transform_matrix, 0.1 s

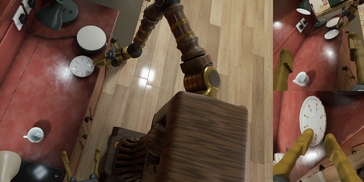R 457 -363 45, 77 28 -57, -54 -19 -82, 20. L 382 89 256, 36 -93 -10, -92 -34 -22, 100. Camera 318 124 1037, -8 -37 -93, -96 -22 17
right matrix: 0.341 -0.537 0.772 0.457 -0.940 -0.194 0.280 -0.363 -0.001 -0.821 -0.571 0.045; gripper: 0.020
left matrix: -0.170 -0.916 0.364 0.382 -0.170 -0.337 -0.926 0.089 0.971 -0.220 -0.098 0.256; gripper: 0.100

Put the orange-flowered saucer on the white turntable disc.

right matrix: 0.340 -0.538 0.771 0.469 -0.940 -0.193 0.280 -0.359 -0.001 -0.820 -0.572 0.029
left matrix: -0.171 -0.915 0.365 0.382 -0.171 -0.338 -0.926 0.089 0.970 -0.221 -0.098 0.256
